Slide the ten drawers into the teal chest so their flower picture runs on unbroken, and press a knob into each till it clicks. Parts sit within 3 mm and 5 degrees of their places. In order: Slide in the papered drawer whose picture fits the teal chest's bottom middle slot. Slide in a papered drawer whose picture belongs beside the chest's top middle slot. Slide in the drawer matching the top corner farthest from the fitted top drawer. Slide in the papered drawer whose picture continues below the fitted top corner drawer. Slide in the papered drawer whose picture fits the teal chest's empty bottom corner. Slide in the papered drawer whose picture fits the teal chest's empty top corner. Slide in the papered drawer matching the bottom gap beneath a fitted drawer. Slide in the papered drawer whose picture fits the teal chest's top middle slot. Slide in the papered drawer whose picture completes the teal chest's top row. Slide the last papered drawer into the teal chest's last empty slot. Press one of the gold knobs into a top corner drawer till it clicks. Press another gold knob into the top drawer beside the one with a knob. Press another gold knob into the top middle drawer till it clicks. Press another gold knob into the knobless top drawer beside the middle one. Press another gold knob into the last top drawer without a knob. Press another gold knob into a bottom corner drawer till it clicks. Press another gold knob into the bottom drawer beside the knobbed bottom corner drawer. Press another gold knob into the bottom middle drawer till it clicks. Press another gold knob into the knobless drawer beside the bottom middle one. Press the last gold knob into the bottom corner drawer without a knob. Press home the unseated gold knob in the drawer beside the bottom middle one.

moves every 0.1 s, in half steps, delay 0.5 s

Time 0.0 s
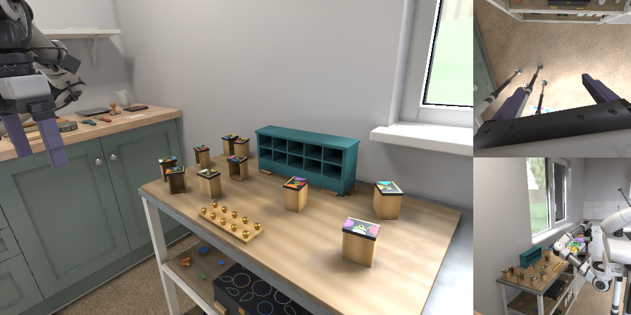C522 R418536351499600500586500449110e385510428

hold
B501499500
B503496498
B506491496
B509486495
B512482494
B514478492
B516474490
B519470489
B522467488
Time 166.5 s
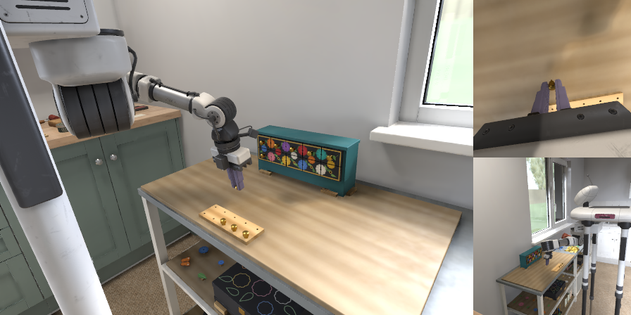C522 R496593426516597516571500430013e405509444

R562478548543500457500
R544482531534500467500
R527486514520500478500
R512492505509500489500
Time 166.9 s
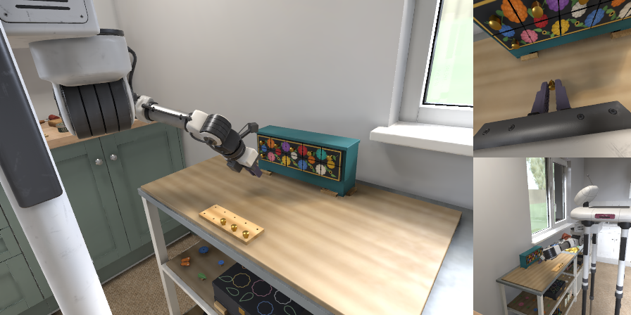C522 R513592445551570550571500429013e400530441

R504498502504500496500
hold
hold
hold
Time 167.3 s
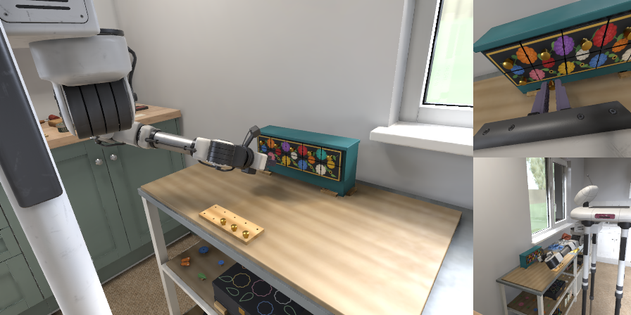C522 R524587454565538566571500429013e400546436

R502502502
R504502504498500498500
R504502504
R502500504
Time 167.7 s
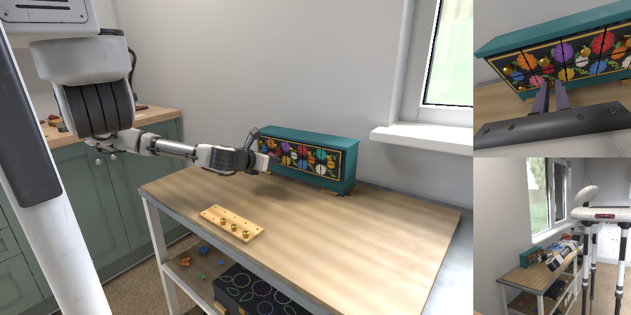C522 R525587454566534567571500429013e400548435

R504500504
R504500506
R506500506
R507500508
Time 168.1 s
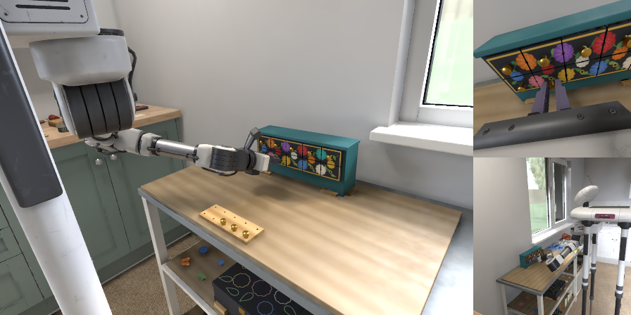C522 R526587455567534566571499429013e400548435

R509502509
R507500508
R507502508
hold
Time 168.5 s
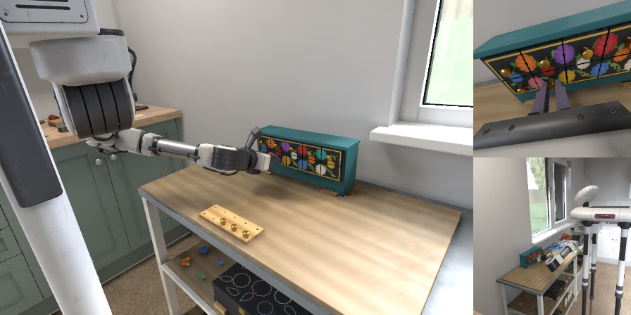C522 R527587456567534566571499429013e401548436

hold
R502502504
R500502502502500500515e502494504
R500502500e502496504
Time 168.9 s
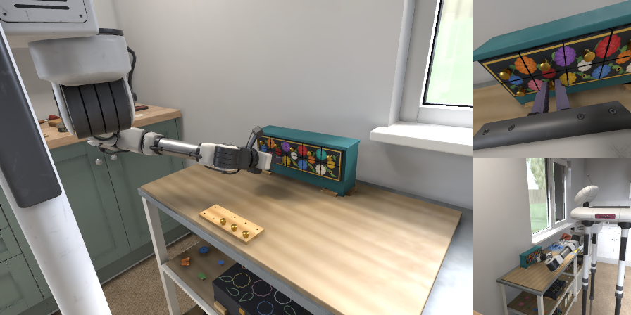C522 R528587457567534566571499429013e402548436

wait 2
R498500498
R487502487
R472506472496500502500
R450518449481500517500e474466498
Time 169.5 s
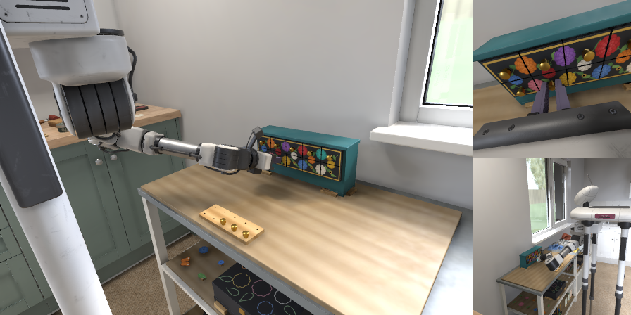C522 R527587457567534566571499429020e402548436

R435530431466500535500e483432515
R438534426455500545500e506416530
R449530430451500550500e529414538
R455524431450500552500e547412541
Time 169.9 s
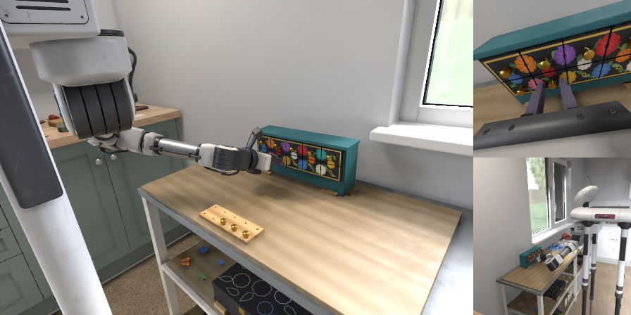C522 R527587456567534566571499429028e401548436

R457516427448500554500e553420538
R454508419446500554500e556438530
R449504409444500554500e558454524
R442498396444500556500e558472522
